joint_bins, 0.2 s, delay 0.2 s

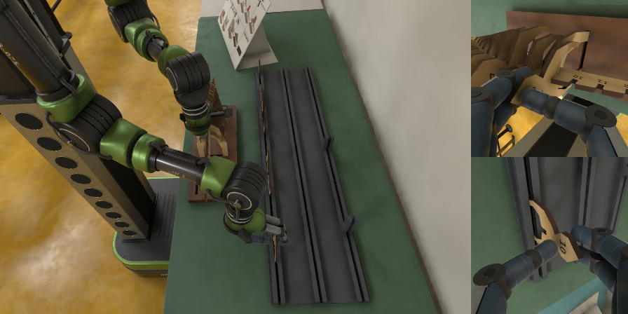R joints 21 1 85 -9 -93 -21, 486 -378 85, 50 -8 -86, 87 5 49, 13, tips 0 -1 142, 12 29 147, -12 30 147. L joints -56 8 93 4 -94 147, 323 -80 189, 0 53 -85, 1 -85 -53, 0, tips 0 -16 128, 12 -25 151, -12 -25 151. Torso joints 817. Base. Camera 451 -653 810, -6 59 -80, 100 0 -7

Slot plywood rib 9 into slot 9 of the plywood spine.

128 128 128 128 128 128 26 128 128 128 128 128 128 128 128 128 128 128 128 128 128 128 36 128 141 137 128 120 128 128 120 128 128 128 128 128
